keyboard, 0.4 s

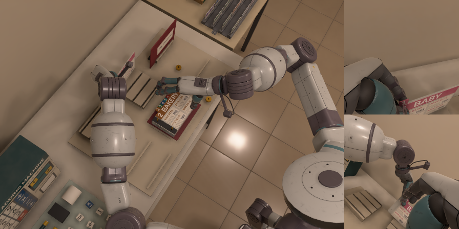R 116 1144 585, -35 93 9, -90 -37 22, 119, tips 21 -14 152, 30 130 153, 6 130 154. L -120 1241 705, 34 88 33, 85 -13 -51, 1, tips 22 -47 153, 30 -68 154, 6 -68 154. Base. Camera 1386, 8 91 41, 100 -9 0

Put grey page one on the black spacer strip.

R> a1 L> d29 r19 s52 k6 q3 l13 x1 thumb 0 -1 -1 index 0 2 -1 middle 0 1 0
